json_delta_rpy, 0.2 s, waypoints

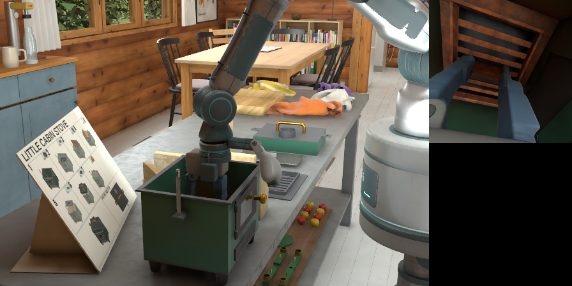R 537 218 97, -1 0 -100, -95 30 1, 50. Base. Camera 479 1291 590, 5 -96 -29, -100 -5 0

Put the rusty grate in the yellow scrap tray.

{"arm": {"position": {"x": 1.8, "y": 0.0, "z": 31.9}, "rotation": {"roll": 0.0, "pitch": -0.7, "yaw": 0.2}, "grip": 0.44}, "base": {"forward": 0.1, "left": 0.0, "turn_left": 0.0}}
